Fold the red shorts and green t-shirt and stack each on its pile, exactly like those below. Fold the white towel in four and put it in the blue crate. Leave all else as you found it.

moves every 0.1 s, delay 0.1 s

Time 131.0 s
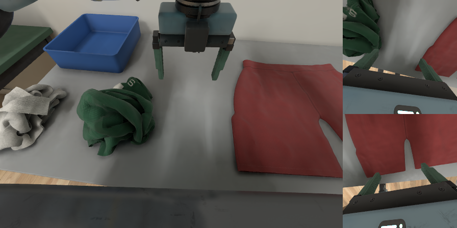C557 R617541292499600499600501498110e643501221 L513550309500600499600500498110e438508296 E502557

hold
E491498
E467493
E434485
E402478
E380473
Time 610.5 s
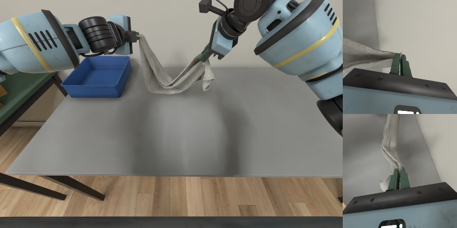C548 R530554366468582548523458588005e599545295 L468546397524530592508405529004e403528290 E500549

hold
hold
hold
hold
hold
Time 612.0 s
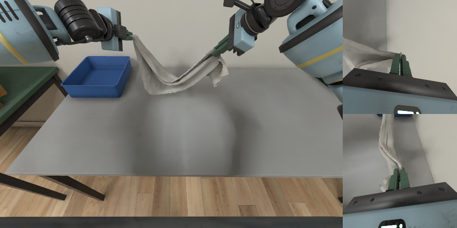C548 R542548367457576549513452587005e609546290 L462544389529545584508411545004e396519284 E500549

R516492499503494502500 L492497489493503500500
R516492500503494502500 L492497489493502499500
R516494500503494502500 L492499490493502499500
R516493500503495502500 L493497490494502500500
R515494500503495502500 L493497490494502500500
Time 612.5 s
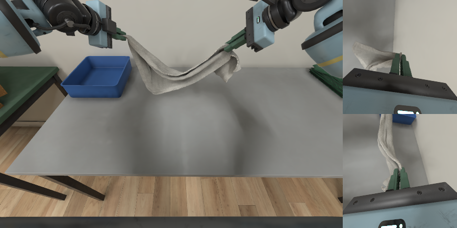C548 R550545367450572548506447585005e614547287 L458543384533553578509416554004e393517281 E500549

R514494500503495502500 L493497491494502499500
R512494500502496501500 L494498492494502499500
R511495500502496501500 L495498493495502500500
R510496499502497501500 L495498494496502500500
R509497499502498501500 L496498494496501500500
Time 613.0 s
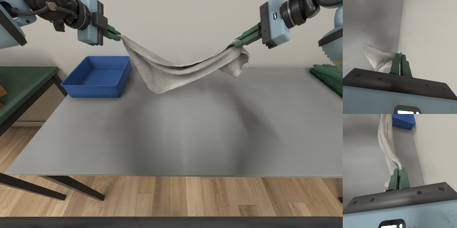C548 R557542367443568547500443582005e617548284 L455541379537561571511422561004e390516278 E500549

R504498500501498501500
hold
hold
R500500500
hold
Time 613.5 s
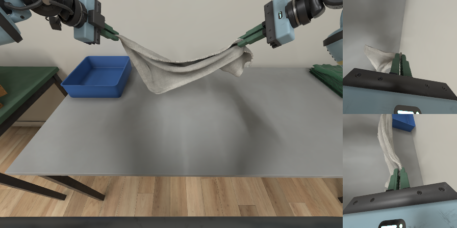C548 R559541367442567546499443582005e618548284 L454541378537562569511423563004e390516278 E500549

hold
hold
hold
hold
hold
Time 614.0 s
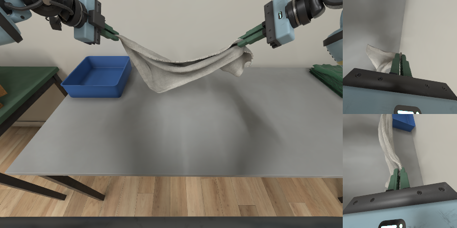C548 R559541367442567546499443582005e618548284 L454541378537562569511423563004e390516278 E500549

hold
hold
hold
hold
hold
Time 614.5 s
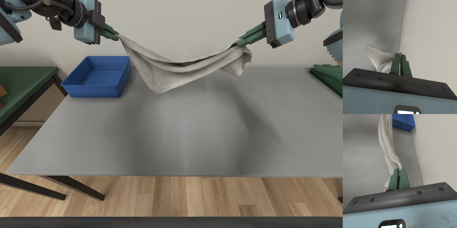C548 R559541367442567546499443582005e618548284 L454541378537562569511423563004e390516278 E500549

hold
hold
hold
hold
hold
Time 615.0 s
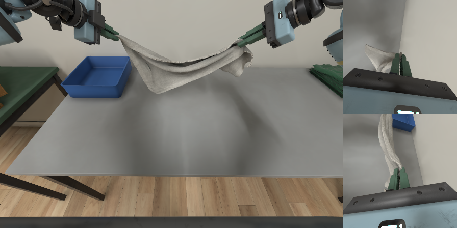C548 R559541367442567546499443582005e618548284 L454541378537562569511423563004e390516278 E500549

hold
hold
hold
hold
hold
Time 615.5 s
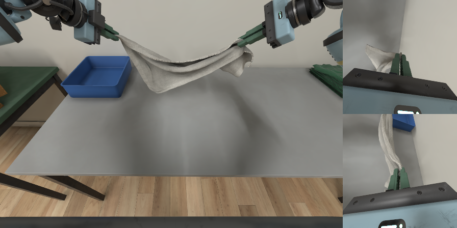C548 R559541367442567546499443582005e618548284 L454541378537562569511423563004e390516278 E500549

hold
hold
hold
hold
hold
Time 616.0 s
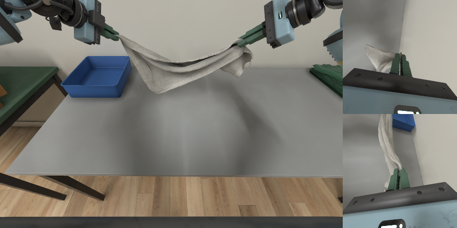C548 R559541367442567546499443582005e618548284 L454541378537562569511423563004e390516278 E500549

hold
hold
R503506501 L498507497
R506512502500500499500 L496513494499501500500
R507516503 L495517492
R507517502500499499500 L496518490498502500500
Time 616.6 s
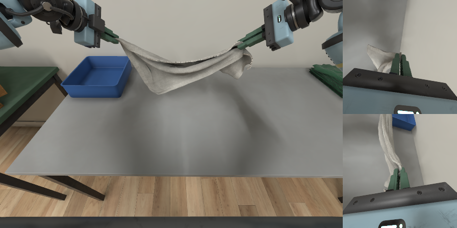C548 R560544367442567546499443582005e619549283 L453544377538563568511424564004e388517277 E500549

R507519501500499499500 L496520489498502500500e491504493
R507519501500500498500 L497520488498502500500
R506521500500499498500 L499521486498502500500
R505523499499499499500 L500523485497502500500
R505524497498499498500 L500522483496502501500
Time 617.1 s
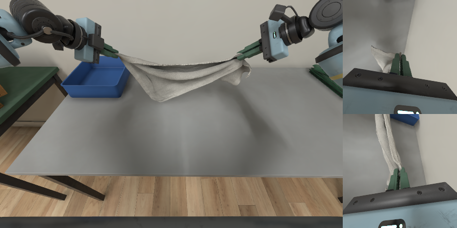C548 R563555368443569545496443582005e621554281 L452555370540564565513426565004e383521273 E500549

R505524494497499498500 L501522481495502501500
R504524490497499498500 L502523479495502500500
R504525488497498498500 L503523478496502500500
R504525487497498498500e510506489 L504522477496502500500
R503526486497499497500 L504523476495502500500e494505494
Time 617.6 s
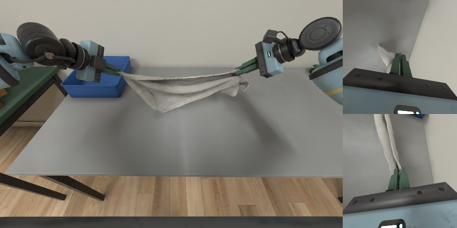C548 R566568364445573541492447584005e624559276 L453567360542569559516431570004e379525270 E500549

R503526484497499497500 L504523476495502500500e494504494
R502525484497498498500 L504522477495502500500e495504495
R502526485497498498500 L504525476495503500500
R501526487497498498500 L504525477495503501500
R499525487497499498500 L503524478495502501500
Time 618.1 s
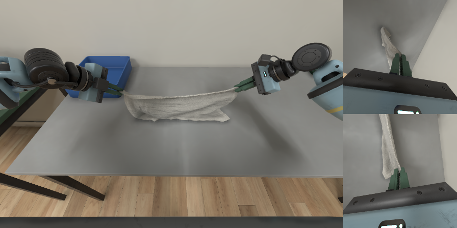C548 R567582356447577535488452587005e629563270 L455580346544574551519437575004e375528266 E500549

R497525487497499498500 L503524478495502500500
R496525488497499498500 L504525479496503500500
R494524489497499499500 L504525479496503501500
R492523489497499499500 L503524480496502501500e499504499
R492522488497499498500 L503522481496502501500
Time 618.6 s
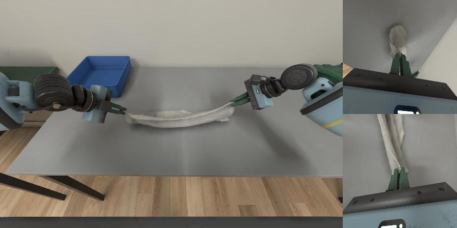C548 R565596349449581530484457589005e630567266 L457594334546578542523444579004e374533265 E500549

R491521489498499498500 L503521482496502501500
R490521489498499499500 L503522482496502500500
R489519490497499499500 L503520483497502500500
R490518491497499499500 L503519484497502501500
R490516491498499499500 L503517486497502501500
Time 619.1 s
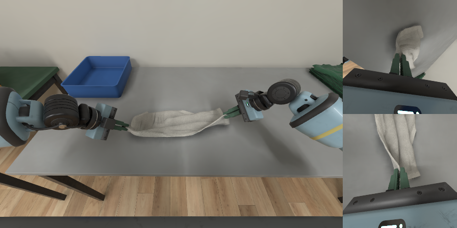C548 R560608343450583525482462591005e629572264 L459606324546581536527449582004e373537264 E500549

R490515492499499499500 L503516487497502500500
R491513493499499499500 L503515488
R493511494498500499531 L502513490498501500500
R496506496 L501507494
hold
